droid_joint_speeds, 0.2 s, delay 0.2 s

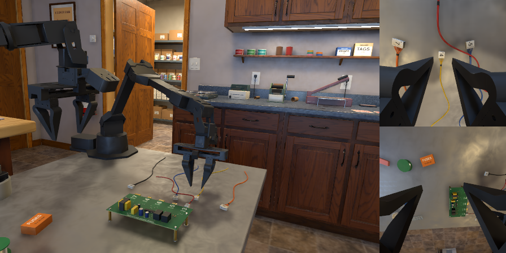R joints 62 34 42 5 103 66, 283 -12 211, -7 4 -100, 6 100 4, 66. L joints 28 37 69 7 71 113, 516 205 46, -1 -13 -99, -100 5 0, 30. Camera 685 -440 339, -29 94 -20, 95 30 4

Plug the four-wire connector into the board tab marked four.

[0.00, 0.00, 0.00, 0.00, 0.00, 0.00, 0.00, 0.00, 0.00, 0.00, 0.00, -0.01, 0.00, 0.55]
